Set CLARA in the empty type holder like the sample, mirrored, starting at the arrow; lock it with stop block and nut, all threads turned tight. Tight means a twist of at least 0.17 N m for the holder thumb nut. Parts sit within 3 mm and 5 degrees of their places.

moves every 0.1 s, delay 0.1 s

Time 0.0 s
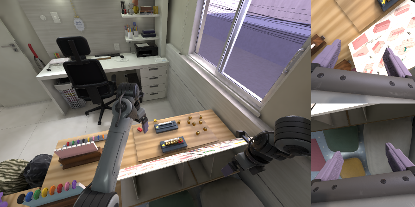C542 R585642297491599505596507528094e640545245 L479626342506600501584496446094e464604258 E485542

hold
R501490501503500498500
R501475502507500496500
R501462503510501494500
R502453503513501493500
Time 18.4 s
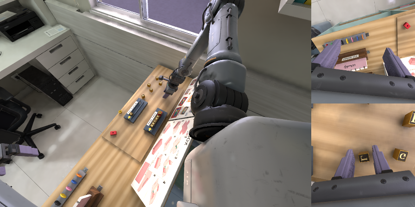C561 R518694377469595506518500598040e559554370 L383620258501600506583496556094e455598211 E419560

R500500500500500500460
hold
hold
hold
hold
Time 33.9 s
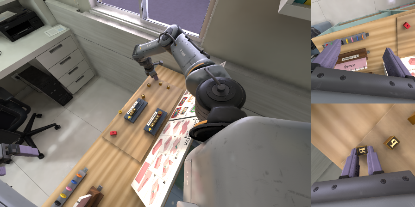C561 R502693418534593514537500407021e521582370 L383620258501600506583496556094e455598211 E419560

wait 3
R500485500
R499470499500498500500
R496463494500487500500
R492466487500474499500
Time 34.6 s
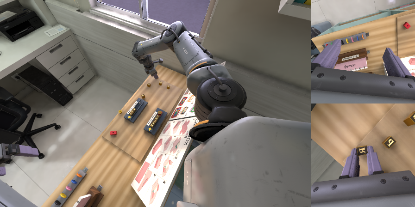C561 R502685417533593515541500409021e529576372 L383620258501600506583496556094e455598211 E419560

R488479481500464499500
R485492478500459500500
R485499475500456500500
R484500475500456500500
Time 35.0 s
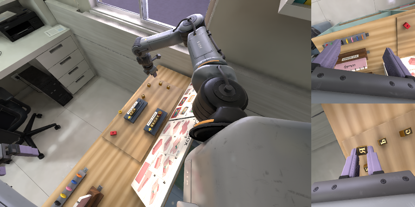C561 R497677410523593529578500438021e540573373 L383620258501600506583496556094e455598211 E419560

R484500475499455500500
R484500474499455500500
R484500473500456500500e529501495
R484500473500456500500e528503494
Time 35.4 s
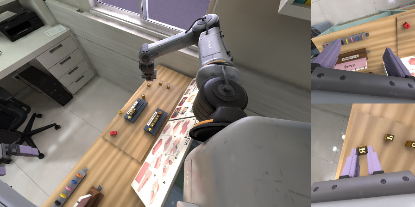C561 R490677399500593536600500501021e553573372 L383620258501600506583496556094e455598211 E419560

R484500472500455500500e526500495
R484500471500455500500e520498495
R485500471500455500500
R485500471499455500500
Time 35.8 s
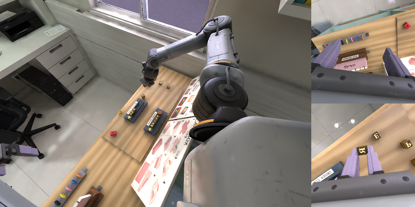C561 R482677384475593527572499570021e564573370 L383620258501600506583496556094e455598211 E419560

R486500470499455500500
R486500470500455500500
R487500469500455500500e495502501
R488500469500455500500
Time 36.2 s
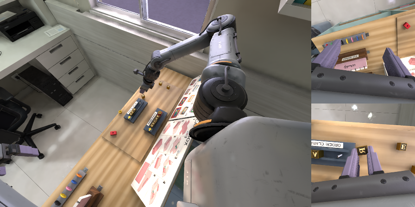C561 R477677373465593508520499598021e565572370 L383620258501600506583496556094e455598211 E419560

R489500470500455500500
R490500470500455500500
R490500470499456500500
R490501471500457500500
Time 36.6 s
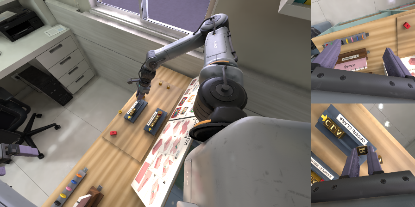C561 R472677359467593483453500588021e558572371 L383620258501600506583496556094e455598211 E419560

R493504477500466500500
R495507485500477500500
R498506493500488500500
hold
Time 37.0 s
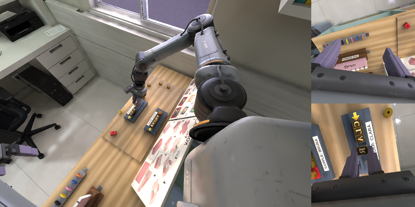C561 R469679349480593469416500554021e546573373 L383620258501600506583496556094e455598211 E419560

hold
hold
R500505500
R500512499
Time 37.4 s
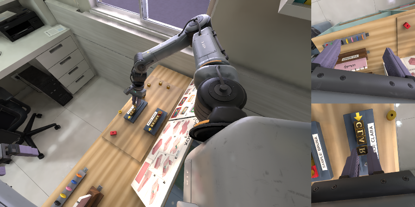C561 R468680349481593469414500551021e544574373 L383620258501600506583496556094e455598211 E419560

R500514499
R501513500
R500510500
R499508499
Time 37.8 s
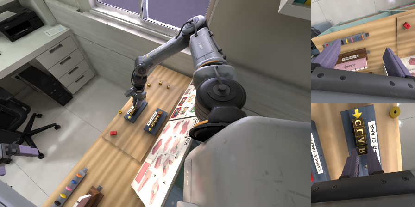C561 R469686348481593468414500551021e541575373 L383620258501600506583496556094e455598211 E419560

R499506498
R499503498
R499501499
hold
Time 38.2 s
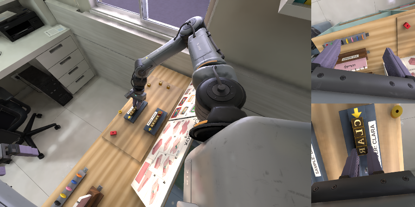C561 R468688348481593469414500551021e540576373 L383620258501600506583496556094e455598211 E419560

hold
R500500499500500500511
hold
hold
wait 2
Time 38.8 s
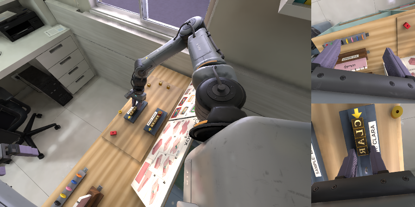C561 R468688347481593469414500551032e540576373 L383620258501600506583496556094e455598211 E419560

hold
R500493501500501500500
R500480502500503500500
R500475507500513500500
R502482514500529499500
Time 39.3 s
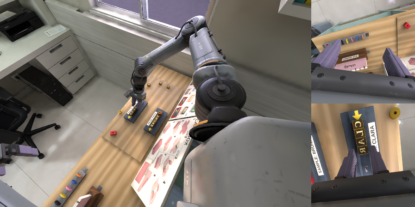C561 R468684348480593469415500553032e542575373 L383620258501600506583496556094e455598211 E419560

R504490518500539499500
R505496520501543500500e526497495
R505499521501544500500e520499496
R505500520500544499500e514501497
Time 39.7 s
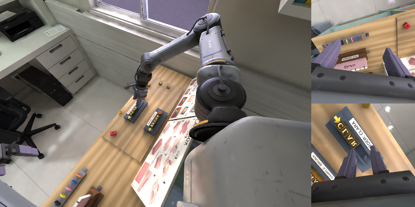C561 R470678356467594487461500592032e556572372 L383620258501600506583496556094e455598211 E419560

R505500521500543499500
R506500521500543499500
R507501521500544500500
R507502520500544500500
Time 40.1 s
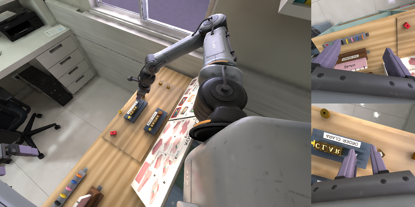C561 R472678364466594506518500598032e558572371 L383620258501600506583496556094e455598211 E419560

R509503520499544499500
R509504520499544499500
R507509516500536500500
R504517510500522500500
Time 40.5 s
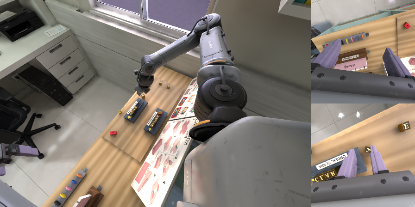C561 R476680374480594526580500561032e550573373 L383620258501600506583496556094e455598211 E419560

R503517504500511499500
R501508501500504500500
hold
hold
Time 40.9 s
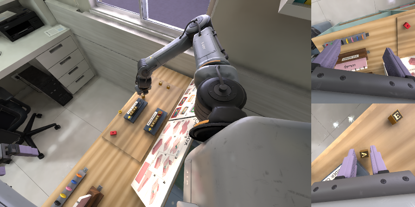C561 R477685376484594529588500548032e546574373 L383620258501600506583496556094e455598211 E419560

hold
R500505500500500500496
R500511500
R500513500
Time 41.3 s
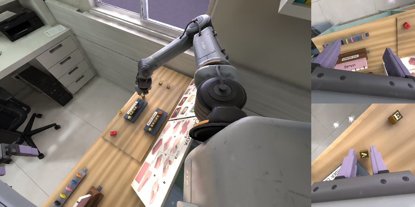C561 R477687376484594529588500548032e544575373 L383620258501600506583496556094e455598211 E419560

R499512500
R500512500
R500511500
R500506500
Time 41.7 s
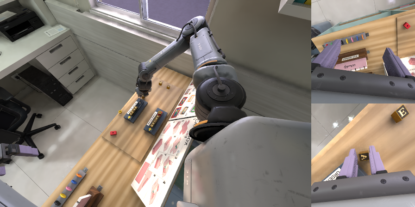C561 R477692376484594529588500548028e542576373 L383620258501600506583496556094e455598211 E419560

hold
hold
R500500500500499500472
hold
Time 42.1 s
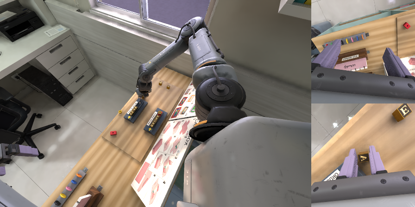C561 R477693376484594529588500548028e541576373 L383620258501600506583496556094e455598211 E419560

hold
hold
hold
hold
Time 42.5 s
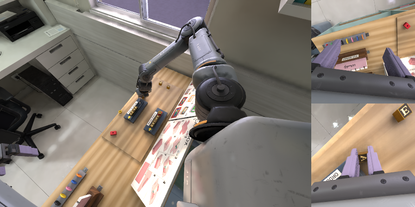C561 R477693376484594529587500549021e541576373 L383620258501600506583496556094e455598211 E419560

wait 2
R500485500
R500471498500502500500
R498464492500513500500
R495466483499524500500
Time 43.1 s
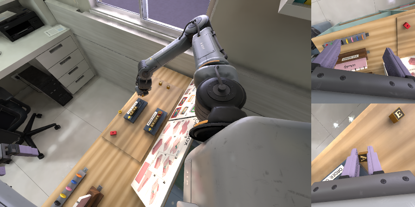C561 R477685375485594530589500545021e545574373 L384620258501600506583496556094e455598211 E419560

R492478476500532499500e462499501
R493492473500537499500e446499499
R492499469500541500500
R493500469500543499500
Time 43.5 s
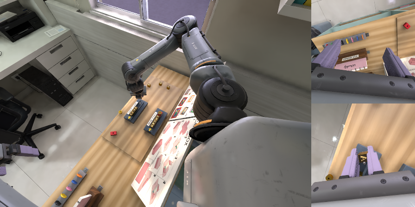C561 R474678363503594533599501489021e526575372 L383621258501600506583496556094e455599211 E419560

R494504471500537499500e451502488
R495508479500527499500e465499490
R497506488500515500500e480500493
R499502496500506500500
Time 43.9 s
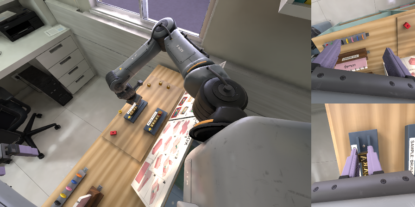C561 R472679354516594529587500451021e511574368 L383620258501600506583496556094e455598211 E419560

hold
R500500500
hold
R499504500
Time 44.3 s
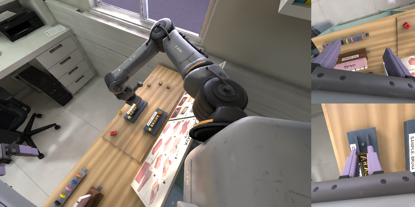C561 R472680353517594528586500449021e510575368 L383620258501600506583496556094e455598211 E419560

R499510500
R499513499
R500513499
R500511500
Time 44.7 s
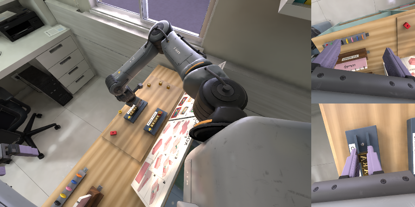C561 R471684353517594528586500449021e508576367 L383620258501600506583496556094e455598211 E419560

R500509500
R499507498
R498504497
hold
